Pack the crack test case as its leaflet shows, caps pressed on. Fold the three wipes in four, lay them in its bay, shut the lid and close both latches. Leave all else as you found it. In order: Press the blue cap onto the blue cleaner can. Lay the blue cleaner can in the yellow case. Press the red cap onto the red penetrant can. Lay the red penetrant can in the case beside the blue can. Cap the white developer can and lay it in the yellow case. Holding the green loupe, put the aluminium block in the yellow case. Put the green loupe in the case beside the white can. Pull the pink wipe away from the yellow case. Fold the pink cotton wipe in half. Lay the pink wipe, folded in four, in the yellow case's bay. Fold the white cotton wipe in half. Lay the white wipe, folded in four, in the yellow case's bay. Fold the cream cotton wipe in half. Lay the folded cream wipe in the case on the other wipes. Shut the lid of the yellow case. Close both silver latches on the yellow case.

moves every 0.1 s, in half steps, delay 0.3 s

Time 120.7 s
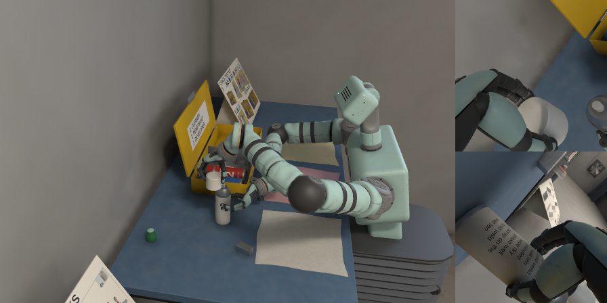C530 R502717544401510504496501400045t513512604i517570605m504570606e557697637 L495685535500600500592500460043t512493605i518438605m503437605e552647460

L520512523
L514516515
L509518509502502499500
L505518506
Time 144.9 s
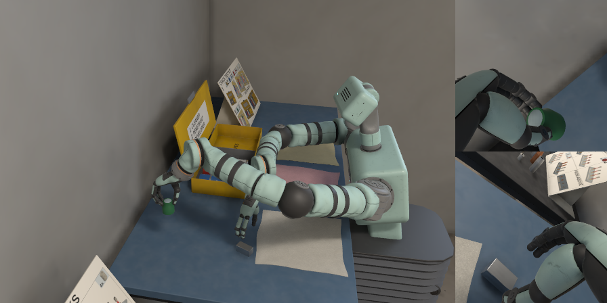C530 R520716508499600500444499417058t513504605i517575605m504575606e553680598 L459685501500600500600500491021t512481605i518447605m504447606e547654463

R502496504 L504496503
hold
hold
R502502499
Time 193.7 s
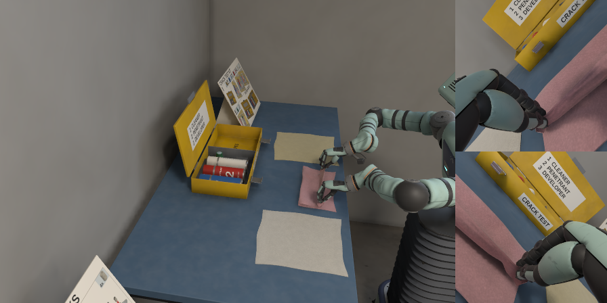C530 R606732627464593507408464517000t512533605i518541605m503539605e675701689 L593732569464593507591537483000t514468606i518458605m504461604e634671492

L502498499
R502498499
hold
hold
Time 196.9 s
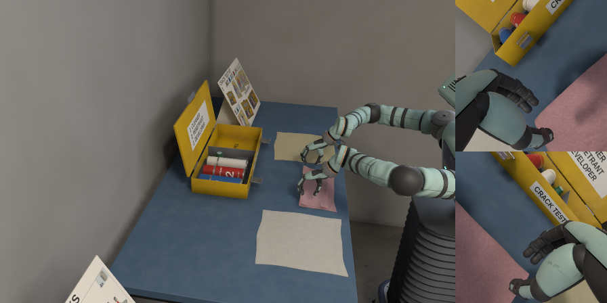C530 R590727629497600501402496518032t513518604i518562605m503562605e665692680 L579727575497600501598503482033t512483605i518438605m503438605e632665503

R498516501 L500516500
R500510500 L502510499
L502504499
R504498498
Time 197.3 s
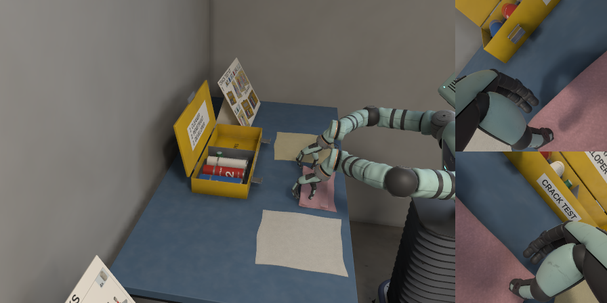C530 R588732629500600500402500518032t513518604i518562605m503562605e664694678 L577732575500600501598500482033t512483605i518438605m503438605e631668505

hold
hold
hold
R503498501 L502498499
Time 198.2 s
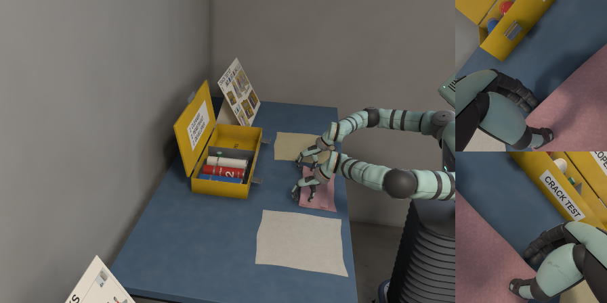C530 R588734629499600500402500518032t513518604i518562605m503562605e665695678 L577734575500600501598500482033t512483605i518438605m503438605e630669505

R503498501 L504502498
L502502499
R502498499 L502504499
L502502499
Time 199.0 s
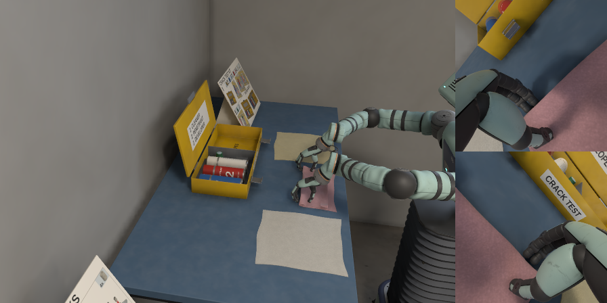C530 R588735629499600500402499518032t513518604i518562605m503562605e665695678 L577735575500600501598500482032t513483604i518438605m503438605e630670505

Rt500504500i500495500m500496500 Lt500495500i500504500m500505500
R500498500t500504500i500495500m500496500 L502500499t500495500i500504500m500505500
Ri500495500m500496500 Li500504500m500505500
R502500499t500503500i500495500m500496500 Lt500495500i500504500m500505500
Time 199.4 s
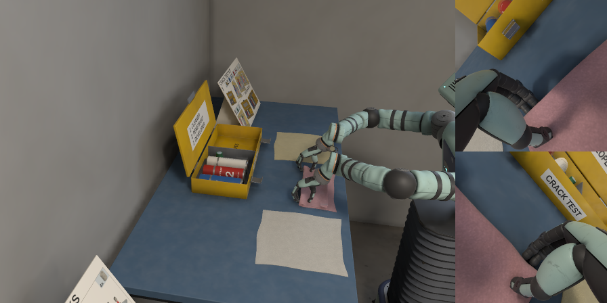C530 R588735629499600500402499518024t513521604i518557605m504558605e665695678 L577735575500600501598500482026t512481604i518442605m503443605e630670505

Rt500503500i500494500m500496500 L502502499t500495500i500504500m500505500
Rt500503500i500494500m500496500 Li500504500m500505500
Rt500503500i500494499m500496500 Lt501495500i500505500m500505500
Rt500504500i500493499m500496500 Lt501495500i500505500m500506500
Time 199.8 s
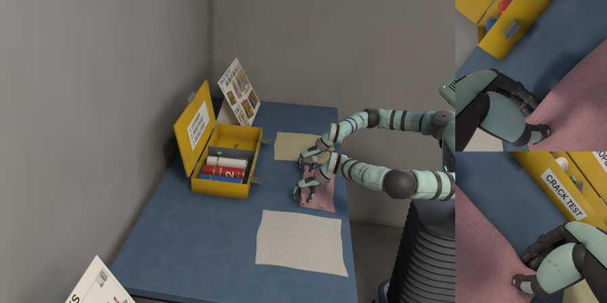C530 R588735629499600500402499518016t513524604i518552606m504554605e665695678 L577735575500600501598500482017t512477605i518446605m503448605e630669505

R502500499i500494500m500496500 Lt501494500i500505500m500506500
Rt500504500m500496500 Lt501498499i500506500m500507499
Rt500505500i500493499m500496500 L500502500i500506500m500507499
R500500500i500492497m500495500 Li500506500m500508499
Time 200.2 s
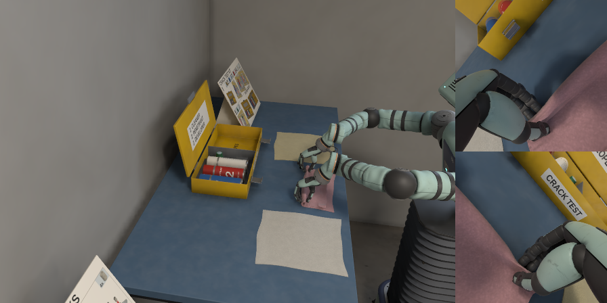C530 R588735629499600500402499518008t513527604i518546606m504549605e665696678 L577735575500600501598500482010t512475605i518451606m503453606e630669505

Rt500506500m500495500 L502500499t500499500i500506499
Rt500502499i499498499m500495500 Li500506498
Ri499500500m500494499 L502502499t500492498i500505498m501504497
R503500501i499501500m500493499 Lt502479493i499512495m501508495
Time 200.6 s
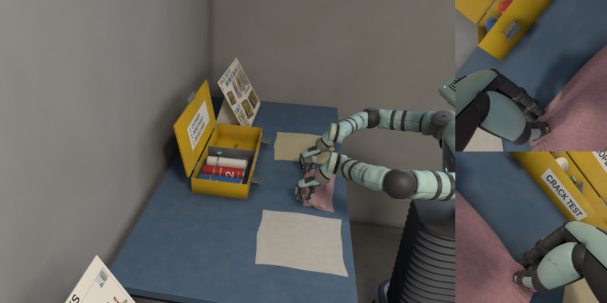C530 R588735629499600500402499518003t513528605i519542605m503545606e664695678 L577735575500600501598500482004t513475604i518457606m503459607e630670505

Rt501516495i499493497m500496497 Lt504469486i498517491m501512493
Rt502527490i498485493m501494495 L502502499t504468485i498518490m501513493
R502500499t504535483i498479489m501491493
Li499519489
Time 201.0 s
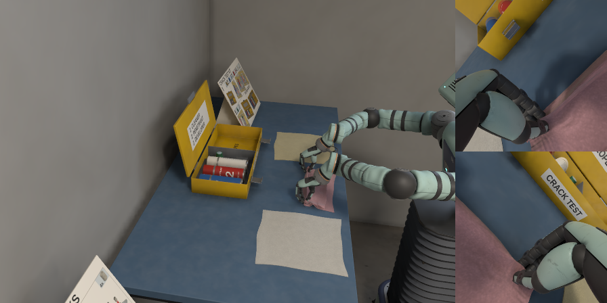C530 R588735629499600500402500518001t513528605i518543605m503541606e665695678 L577735576500600501598500482000t512473604i515462604m503460606e630670505

Ri497480489 Lt504468484m501512492
L502504499
R501502502 Lt504468484i497519488
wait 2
R502498499 L502500499
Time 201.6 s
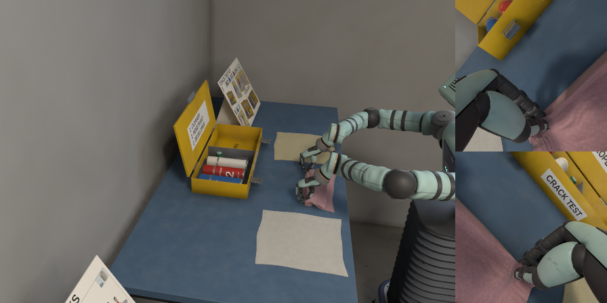C530 R588735629499600500402499518000t514532605i518542605m504542605e665696678 L577735575500600501598500482000t513471604i518462604m503461606e630670505

R503494501 L502494499
R504484500 L504486498
R506474499 L506474499
R510462497i497479489 L510462497
R510454497502500499500 L513454498497502499500
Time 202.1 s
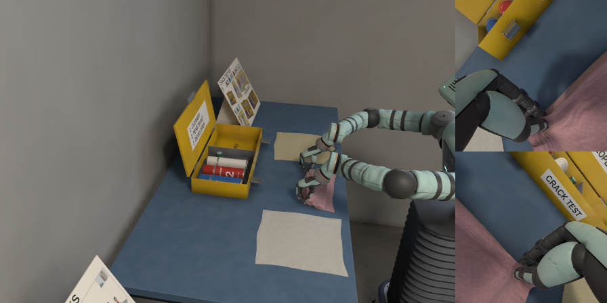C530 R588734629500600500402500518000t514533604i518542605m504541605e665695679 L577734575500600501598500482000t513471604i518461604m504463605e630669505

R512450496t503531483 L513450498
R514450497 L513450498
R515450499 L516450496
R517448498 L519448497
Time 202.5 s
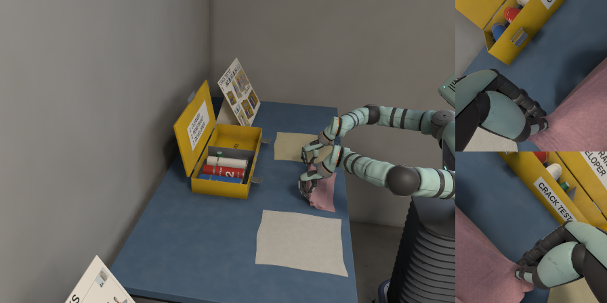C530 R590725629500600500402500518000t514533604i518542605m504542605e664690679 L579725575500600500598500482000t513471604i518461604m504463605e632664504

R520448495 L521448496
R521446496 L521446496
R522446496 L522446496
R522446496 L522448496
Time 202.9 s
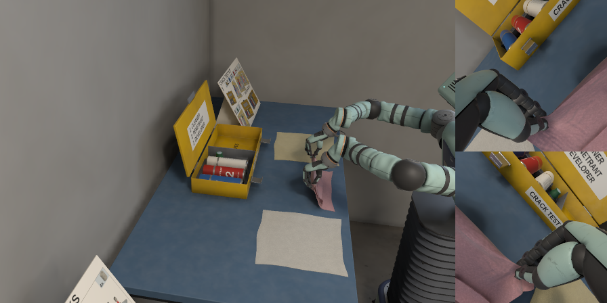C530 R593714628500600500402500518000t514533604i518542605m504542605e665683680 L582715574500600500598500482000t513471604i518461604m504463605e634658501

R521446496 L522448496
R520448495 L521448496
R518456496 L519454497
R514464497 L514464497
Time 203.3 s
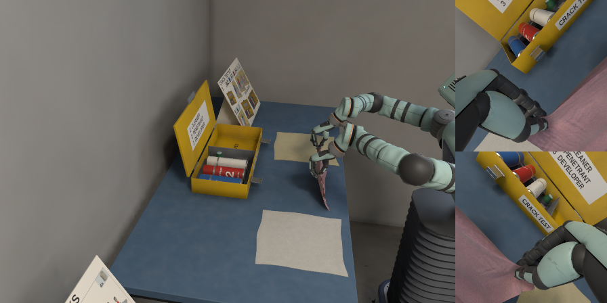C530 R598703627500600500402500518000t514533604i518542605m504542605e666676681 L587703573500600500598500482000t513471604i518461604m504463605e637652499

R511474499 L511476499
R506484499 L508486498
R504492498 L504492498
L502494499
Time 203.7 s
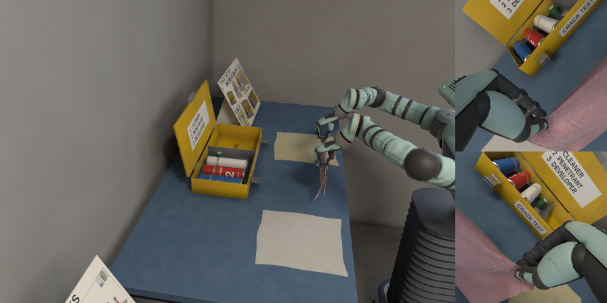C530 R600695627500600500402500518000t514533604i518542605m504542605e666671681 L590696573500600500598500482000t513471604i518461604m504463605e639648498

hold
hold
hold
hold
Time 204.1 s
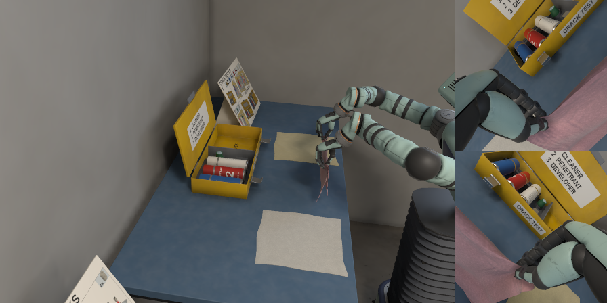C530 R601695627500600500402500518000t514533604i518542605m504542605e666670681 L590695573500600499598500482000t513471604i518461604m504463605e639648498

hold
hold
hold
hold
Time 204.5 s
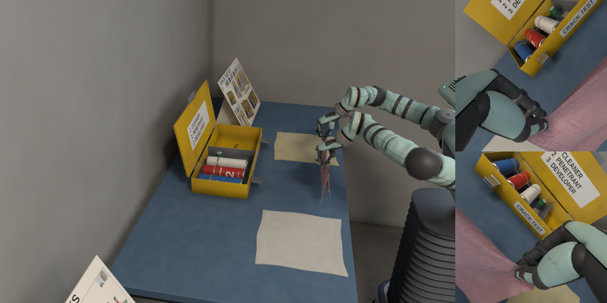C530 R601695627500600500402500518000t514533604i518542605m504542605e666671681 L590695573500600499598500482000t513471604i518461604m504463605e639648498

hold
hold
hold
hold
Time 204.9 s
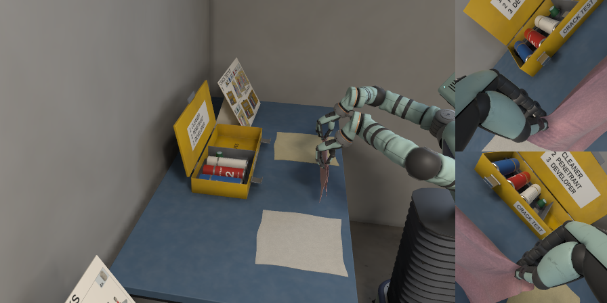C530 R601695627500600500402500518000t514533604i518542605m504542605e666671681 L590695573500600499598500482000t513471604i518461604m504463605e639648498

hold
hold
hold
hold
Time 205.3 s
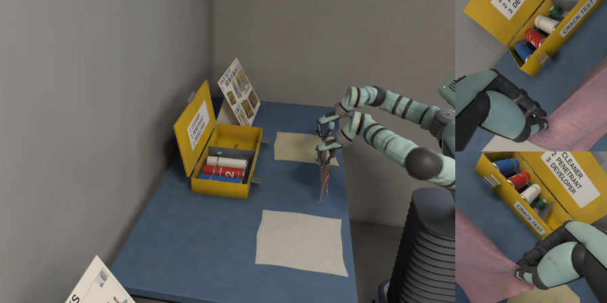C530 R601695627500600500402500518000t514533604i518542605m504542605e666671681 L590695573500600499598500482000t513471604i518461604m504463605e639648498

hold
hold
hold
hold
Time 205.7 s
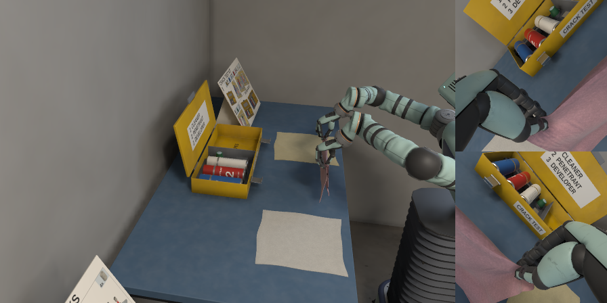C530 R601695627500600500402500518000t514533604i518542605m504542605e666671681 L590695573500600499598500482000t513471604i518461604m504463605e639648498

R503500501 L503500501
R500504500 L500506500
R498512501499500498500 L500514500
R496520500 L497520499501500497500
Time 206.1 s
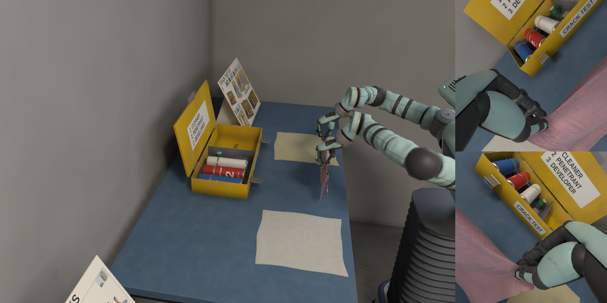C530 R601695627500600500402500518000t514533604i518542605m504542605e666671681 L590695573500600499598500482000t513471604i518461604m504463605e639648498

R492526502499500498500 L492526502e491512509
R486532503498500496500 L487532502501498497500
R480532505498500496500 L484532504
R478532504 L479532504498500496500
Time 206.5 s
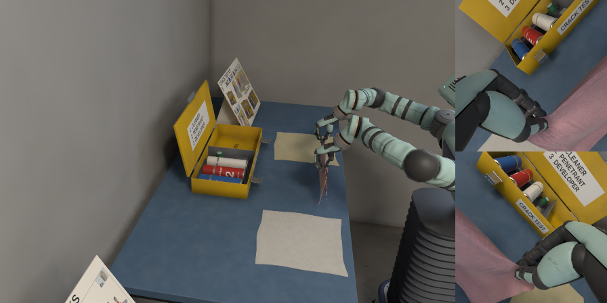C530 R599700627502600500402502518000t514533604i518542605m504542605e666674681 L589700573502600500598498482000t513471604i518461604m504463605e638650499

R477530503499500498500 L475530503
R475530503500500496500 L473530504500500496500
R473528504500500496500 L473528504
R472528507498500496500 L473528504501500497500
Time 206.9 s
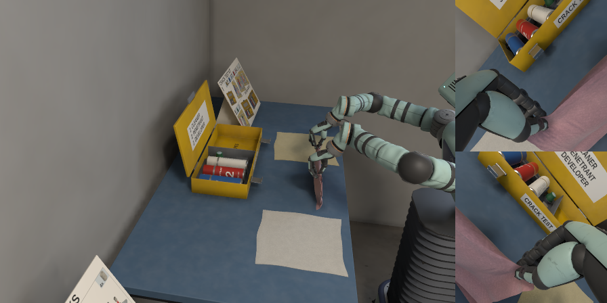C530 R594708628504600499402504518000t514533604i518542605m504542605e664679679 L584708574505600499598495482000t513471604i518461604m504463605e635654502

R473528504 L473526504499500498500
R471526505499500498500 L474528506498500496500
R471526505500500496500 L471526505500500496500
R471528505 L471526505501500497500
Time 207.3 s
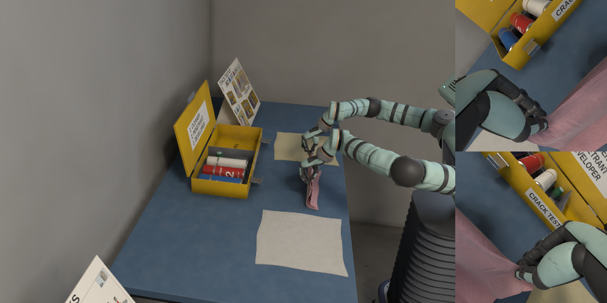C530 R587715629508600498402508518000t514533604i518542605m504542605e661683676 L577715575508600499598492482000t513471604i518461604m504463605e633659506

R471526505499500498500 L471526505499500498500
R471526505498500496500 L471526505498500496500
R471526505500500496500 L471526505
R471526505501500497500 L471526505501500497500
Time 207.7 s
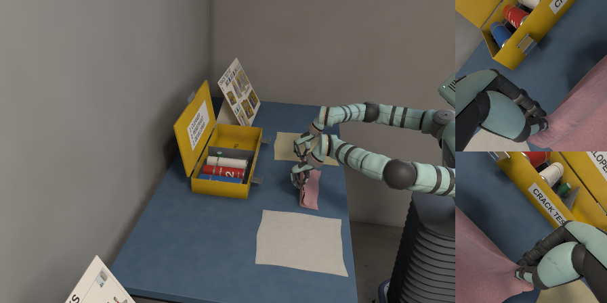C530 R580721630511599498402512518000t514533604i518542605m504542605e659686671 L570722577511599498598489482000t513471604i518461604m504463605e630665511

R473526504499500498500 L473526504500500496500
R473526504499500498500 L473526504
R478522504499500498500 L478522504499500498500
R484516504501500497500 L484516504
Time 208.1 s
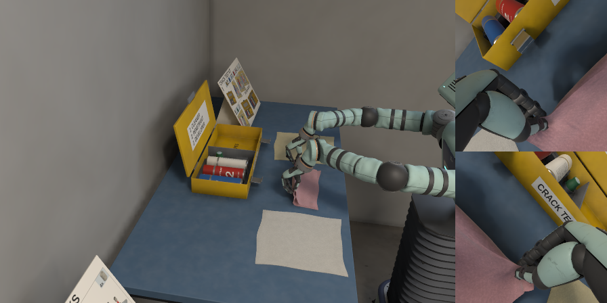C530 R573728632515599497403515518000t514533604i518542605m504542605e656689664 L563728578515599498597485482000t513471604i518461604m504463605e629672518

R491508500 L492510502500500500500
R496502500 L496504500
L500498500500500500500
hold
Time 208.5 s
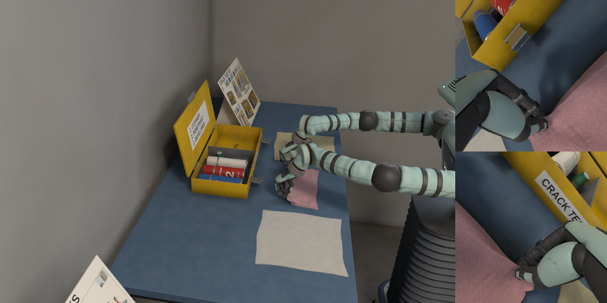C530 R569733632518598497403518518000t514533604i518542605m504542605e654690657 L559733579517599497597483482000t513471604i518461604m504463605e628676524

hold
R504498500
hold
hold
R506496499
